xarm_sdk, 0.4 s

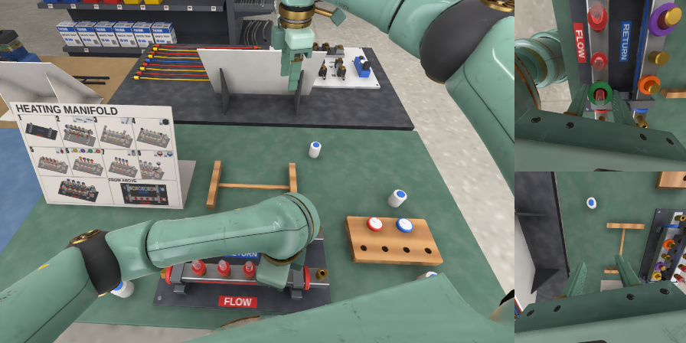R 601 -211 320, 1 -1 -100, -100 2 -1, 53. L 230 -83 127, 0 1 -100, 86 -51 -1, 41. Base. Camera 106 -17 631, 59 -14 -79, -23 -97 0
right.set_servo_cartesian([600.9, -211.5, 319.8, -179.4, -0.3, -90.9])
right.set_gripper_position(408)
left.set_servo_cartesian([230.1, -82.5, 127.5, -179.6, -0.4, 59.6])
left.set_gripper_position(315)
base.move(0.0, 0.0, 0.0)

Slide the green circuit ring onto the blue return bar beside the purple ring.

right.set_servo_cartesian([600.9, -211.6, 319.9, -179.4, -0.3, -90.9])
left.set_servo_cartesian([230.4, -82.7, 134.9, -179.7, -0.4, 59.5])
left.set_gripper_position(237)
base.move(0.0, -0.2, 0.0)
